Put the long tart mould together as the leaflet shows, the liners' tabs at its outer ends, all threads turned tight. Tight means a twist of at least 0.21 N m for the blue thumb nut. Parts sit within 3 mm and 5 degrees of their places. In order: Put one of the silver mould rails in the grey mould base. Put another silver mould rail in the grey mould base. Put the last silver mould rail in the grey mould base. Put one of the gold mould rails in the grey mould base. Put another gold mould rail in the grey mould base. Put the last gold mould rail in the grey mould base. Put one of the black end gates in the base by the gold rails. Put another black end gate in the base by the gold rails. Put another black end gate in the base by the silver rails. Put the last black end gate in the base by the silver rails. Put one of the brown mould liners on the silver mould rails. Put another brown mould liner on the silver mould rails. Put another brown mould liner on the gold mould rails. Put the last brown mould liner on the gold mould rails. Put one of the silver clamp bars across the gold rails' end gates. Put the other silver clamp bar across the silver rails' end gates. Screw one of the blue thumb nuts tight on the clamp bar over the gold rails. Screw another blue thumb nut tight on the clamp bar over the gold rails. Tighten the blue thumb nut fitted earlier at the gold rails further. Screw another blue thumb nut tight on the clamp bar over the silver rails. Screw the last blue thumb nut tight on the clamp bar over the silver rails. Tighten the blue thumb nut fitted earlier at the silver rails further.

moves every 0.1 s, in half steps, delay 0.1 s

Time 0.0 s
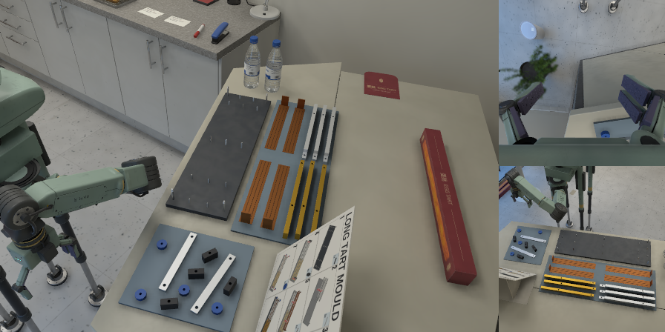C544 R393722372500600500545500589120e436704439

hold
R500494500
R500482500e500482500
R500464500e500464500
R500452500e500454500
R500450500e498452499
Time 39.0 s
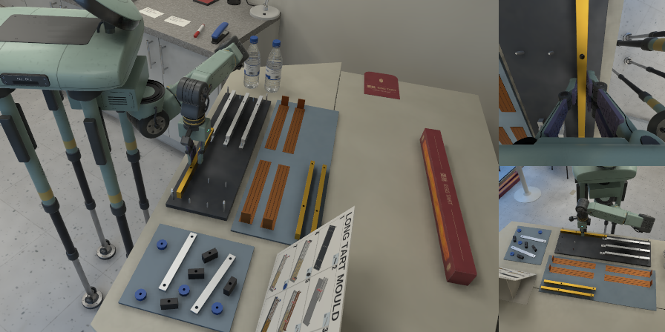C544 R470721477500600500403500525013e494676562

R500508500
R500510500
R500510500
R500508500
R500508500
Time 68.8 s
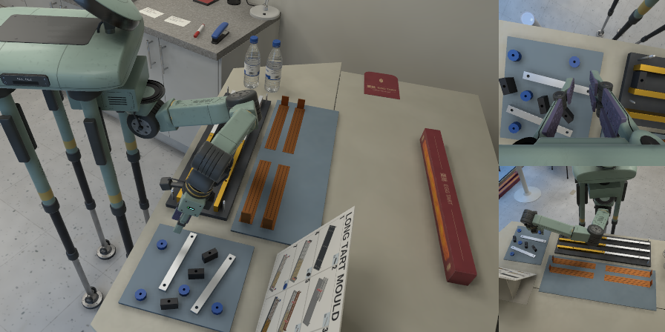C544 R466713402466594504508499600026e505681488

R492502372497482498500
R494502373497482498500
R495504378498484499500
R495508393498486499500
R495516415497488498500
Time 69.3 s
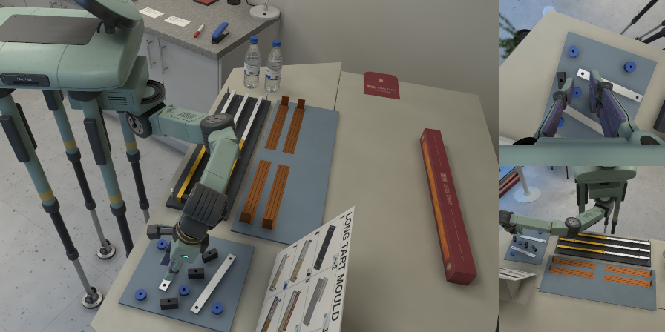C544 R464713370465594499494499600026e488682459

R498530446497492498500
R501540477
R503530495
hold
hold
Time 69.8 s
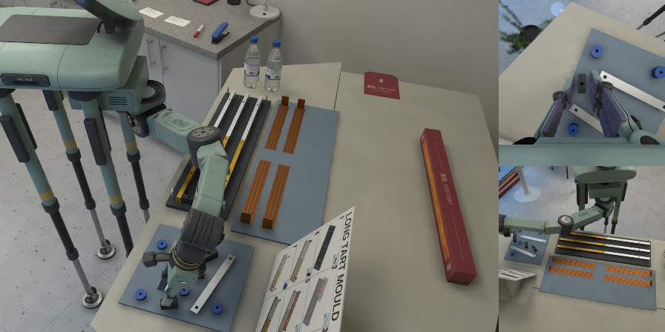C544 R464719360466594496489500599026e480686449

hold
R500518500
R500534500
R500538500
R500528500
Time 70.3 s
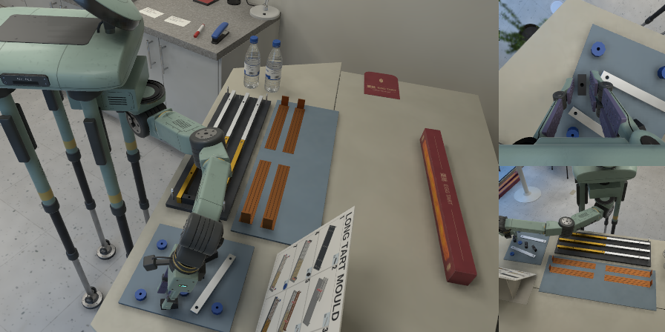C544 R464724360466594496489500599026e482687450

R500516500
hold
hold
R500500500500500500474
hold
hold
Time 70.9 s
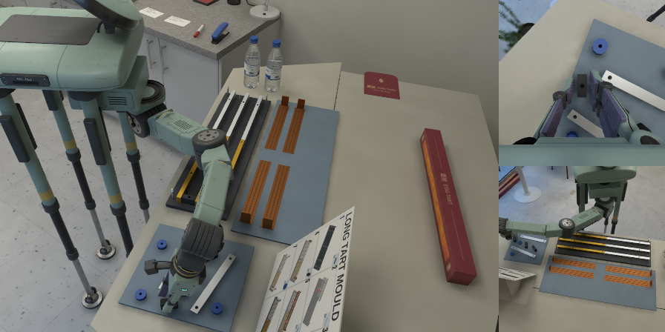C544 R463727360466594496489500599026e483689451

hold
hold
hold
hold
hold
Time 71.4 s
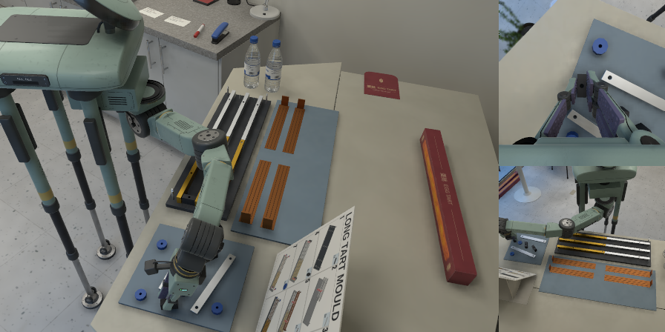C544 R463727360466594496489500599015e483689451

hold
hold
R500476500
R499450502
R500426507
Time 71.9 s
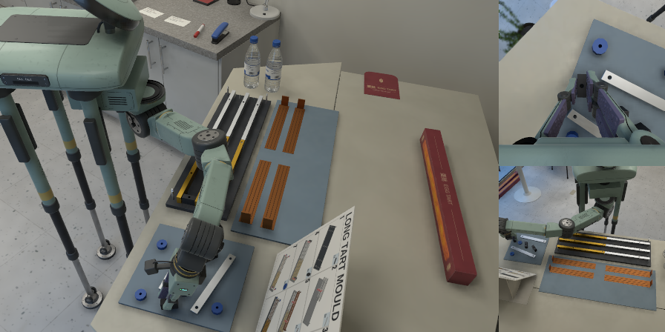C544 R464726360466594496489500599015e483689451

R503422521500502500500
R511440551499508497500e523460537
R520466581501512496500e557468572
R525488609502514497500e576480595
R527498624502516497500
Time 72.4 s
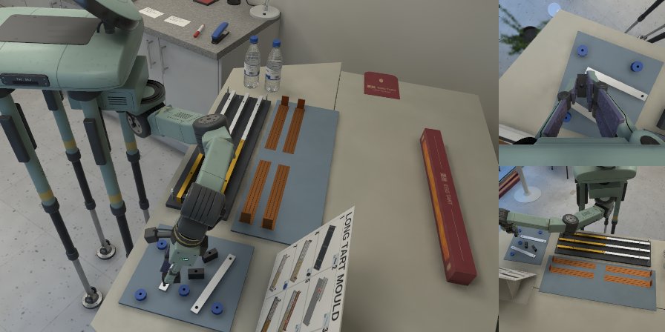C544 R466709370468595497494501600015e486679458

R528500630502518497500
R529500633503520495500
R529502633503520495500
R528502630501518496500
R529502628501518496500e529500614
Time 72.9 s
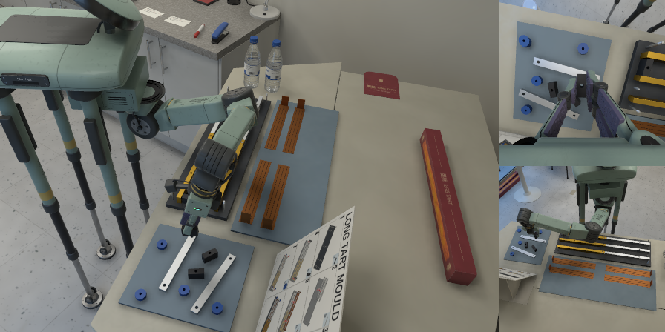C544 R473709404473596502509501600015e504677489

R526502626502518497500
R523506609502516497500
R518516587502512497500
R512530554501508498500
R506540523
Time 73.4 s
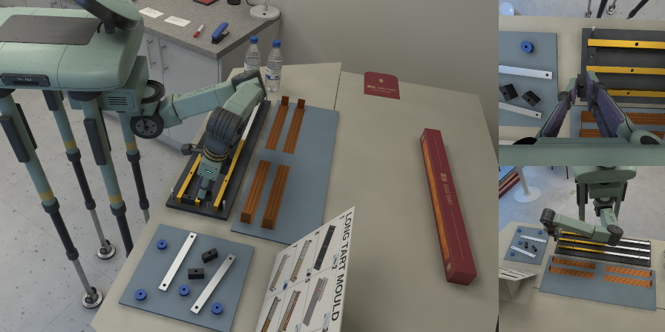C544 R479711434478597504523501597015e509679516

R503530507
hold
hold
hold
hold
R500504500
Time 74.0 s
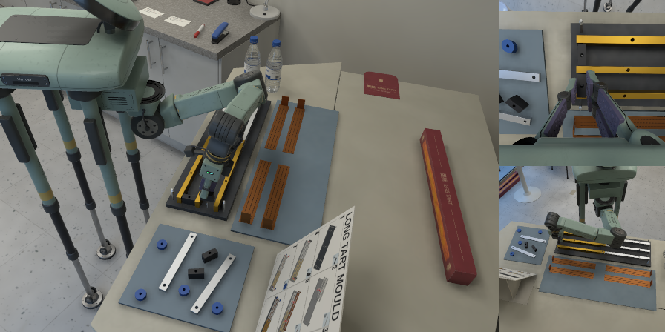C544 R480716438478597505525501597015e511683519

R500508500
R500510500
R498510499
hold
R497502501
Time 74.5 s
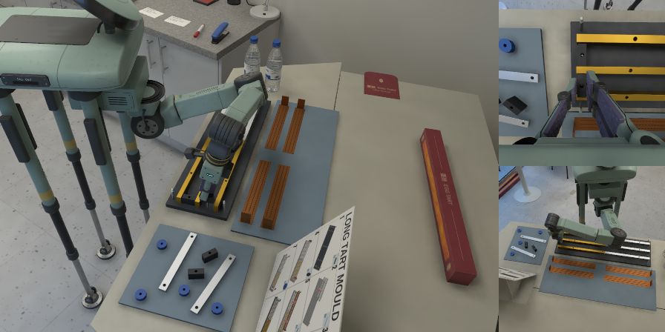C544 R480718437478597505525501597015e511684519

R499502502503500507500
R503504499504500512500
R504506498504500515500
R504504498504500515500
R503504499
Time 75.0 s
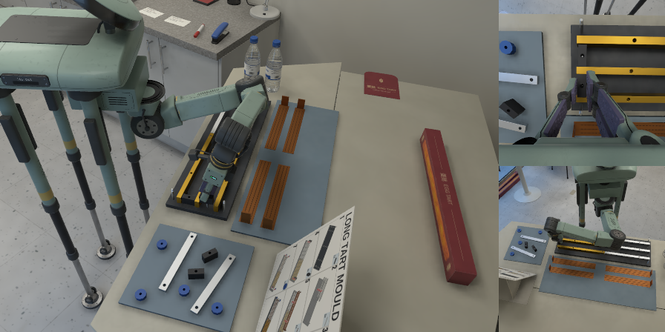C544 R480719437470595507525500597015e512686519

R503506499
R502506501500500500500
R500506500
R500508500
R500510500
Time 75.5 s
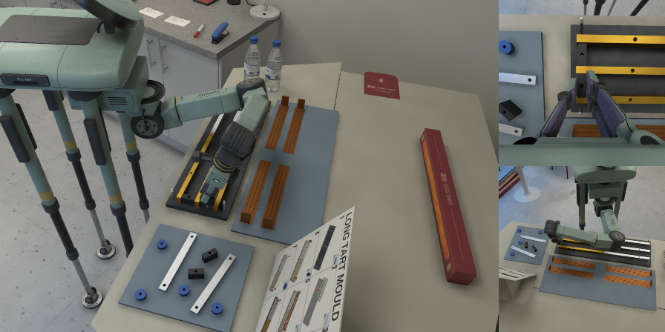C544 R481721437467594508525500597015e513688518

R500510500
R500510500
R500510500
R500510500
R500508500
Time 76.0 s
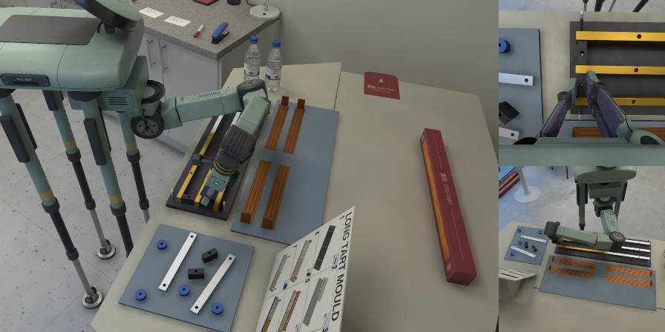C544 R481723437467594508525500597015e513690518

R500508500
hold
hold
hold
R500500500500500500511
hold
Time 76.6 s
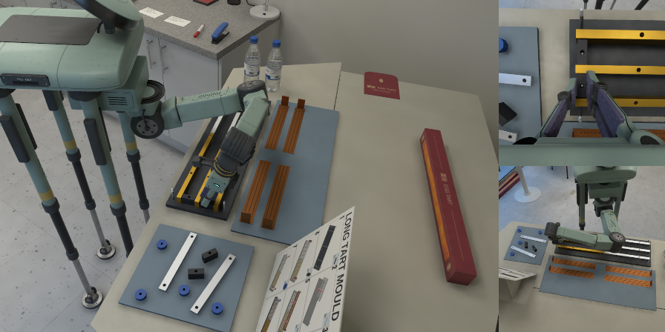C544 R481725437467594508525500597015e513691519

hold
hold
hold
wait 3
R500478500e496482499
R501456496500498500500
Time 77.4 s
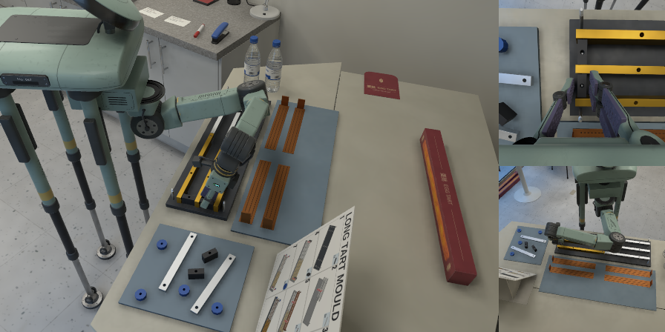C544 R481725437467594508525500597026e513691519

R502444475500488500500
R505450450500474500500
R507468418500456500500
R508488395500442500500
R512500378500434500500
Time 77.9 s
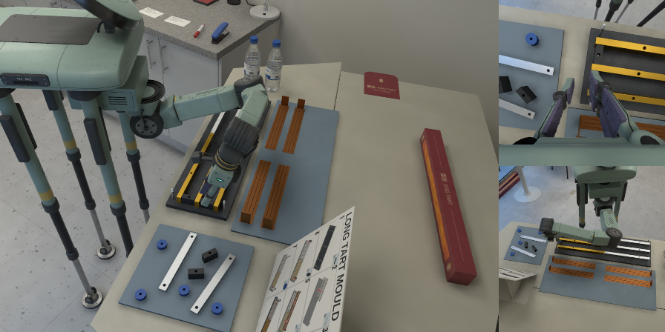C544 R482713427466594502507500600026e511682512

R515502375498432499500
R511506387498438499500e489504434
R509514407498450499500
R506530444498470499500
R505540475497484498500
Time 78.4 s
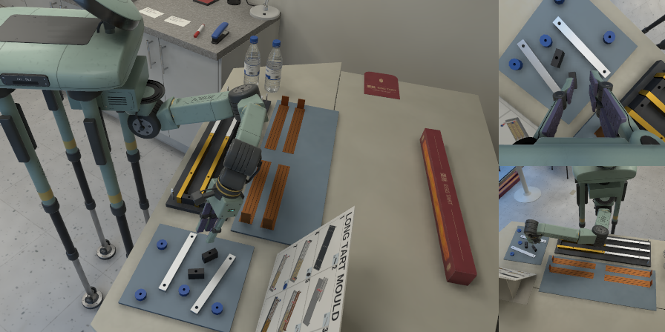C544 R485714398469594485454499589026e507680494

R502530494
hold
hold
hold
R500518500
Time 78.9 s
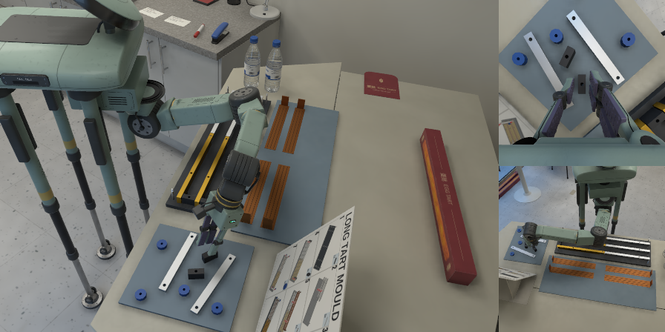C544 R485720394471594482448500585026e507682494

R500534500
R500538500502498501500
R500528500
R500516500
hold
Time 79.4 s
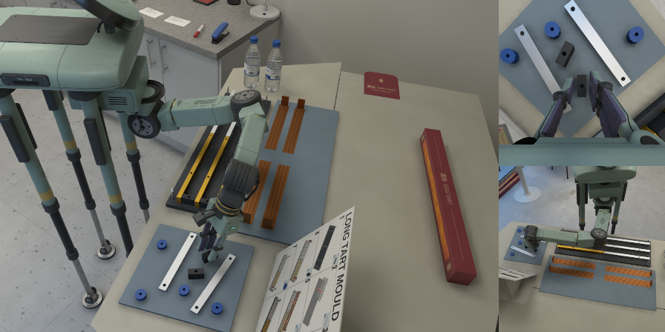C544 R485726394471594482447500585026e509685494

hold
R500500500500500500474
hold
hold
hold
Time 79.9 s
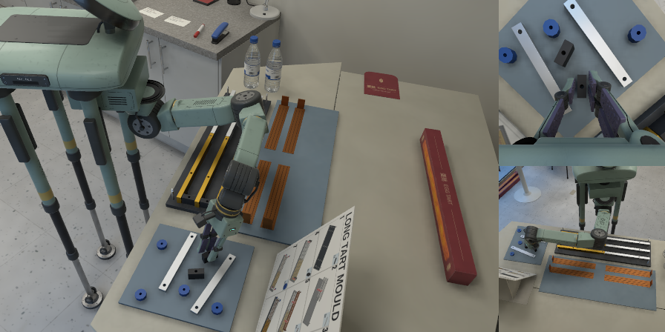C544 R485727394471594482447500585019e509685494

hold
hold
hold
hold
hold
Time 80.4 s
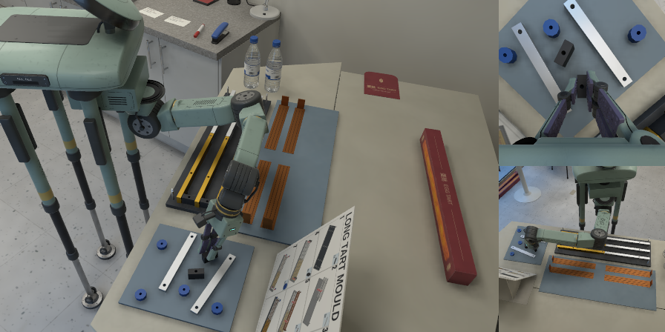C544 R485727394471594482447500585015e509685494

hold
R500478500
R500454500
R500430507500498500500
R500422517500494500500e493476510
